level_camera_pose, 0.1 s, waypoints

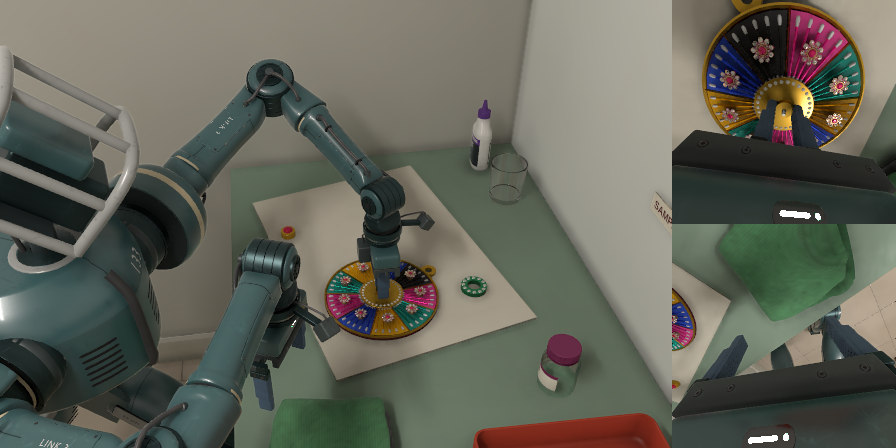R -102 811 684, 0 100 0, -33 0 -94, 110. L 60 928 982, 0 100 0, 11 0 -99, 23. Base. Camera 963, -2 62 79, 100 3 0
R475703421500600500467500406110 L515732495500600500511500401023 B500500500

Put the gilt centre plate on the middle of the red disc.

L515732495500600500510500400018
